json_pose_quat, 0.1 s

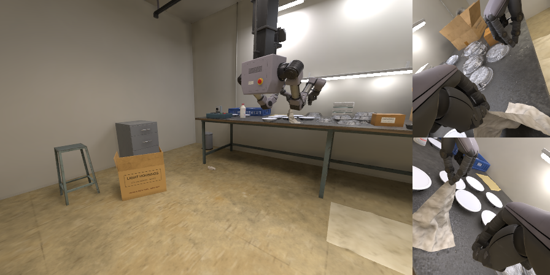R 625 -97 998, 10 9 -99, 70 70 14, 0, tips 15 43 124, 21 53 126, 5 49 124, -12 42 58, -28 39 53. L 625 97 999, 10 -10 -99, -70 70 -14, 0, tips 16 -53 119, 21 -58 126, 5 -42 118, -12 -43 55, -28 -40 51. Base. Camera -1119 -854 1037, 55 81 -21, 83 -56 -2
{"right": {"position": [0.625, -0.097, 0.998], "rotation": [0.027, 0.384, 0.921, 0.063], "gripper": 0.000, "thumb": [0.015, 0.043, 0.124], "index": [0.021, 0.053, 0.126], "middle": [0.005, 0.049, 0.124], "ring": [-0.012, 0.042, 0.058], "little": [-0.028, 0.039, 0.053]}, "left": {"position": [0.625, 0.097, 0.999], "rotation": [0.026, -0.383, 0.921, -0.066], "gripper": 0.000, "thumb": [0.016, -0.053, 0.119], "index": [0.021, -0.058, 0.126], "middle": [0.005, -0.042, 0.118], "ring": [-0.012, -0.043, 0.055], "little": [-0.028, -0.040, 0.051]}, "base": [0.000, 0.000, 0.000]}

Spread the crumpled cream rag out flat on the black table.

{"right": {"position": [0.625, -0.097, 1.001], "rotation": [0.026, 0.384, 0.921, 0.061], "thumb": [0.015, 0.046, 0.123], "index": [0.021, 0.050, 0.125], "ring": [-0.012, 0.041, 0.060], "little": [-0.027, 0.039, 0.054]}, "left": {"position": [0.624, 0.097, 1.002], "rotation": [0.026, -0.383, 0.921, -0.067], "thumb": [0.020, -0.075, 0.105], "index": [0.019, -0.035, 0.116], "middle": [0.005, -0.038, 0.116], "ring": [-0.012, -0.043, 0.056], "little": [-0.027, -0.039, 0.051]}}
